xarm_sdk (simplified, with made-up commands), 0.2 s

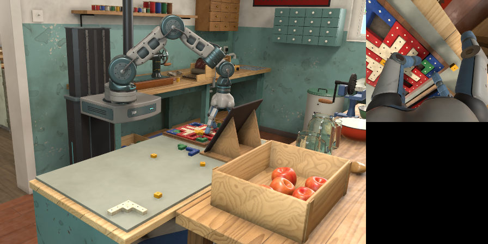R 482 229 48, 0 0 -100, 100 0 0, 43, tips 0 -31 157, 105 0 152, 0 30 157, -105 0 152. Base. Camera 1306 -1052 507, -61 74 -28, 77 64 3
arm.set_servo_cartesian([482.3, 229.3, 48.4, -179.9, 0.2, 90.1])
arm.set_gripper_position(226)
arm.move_thumb(0.0, -31.4, 157.4)
arm.move_index(105.0, 0.0, 151.7)
arm.move_middle(0.0, 30.3, 157.3)
arm.move_ring(-105.0, 0.0, 151.7)
base.move(0.0, 0.0, 0.0)

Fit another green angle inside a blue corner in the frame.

arm.set_servo_cartesian([483.6, 230.9, 58.3, -179.9, 0.3, 87.1])
arm.set_gripper_position(184)
arm.move_thumb(0.0, -26.4, 157.4)
arm.move_index(124.0, 0.0, 137.7)
arm.move_middle(0.0, 26.7, 158.0)
arm.move_ring(-124.0, 0.0, 137.7)
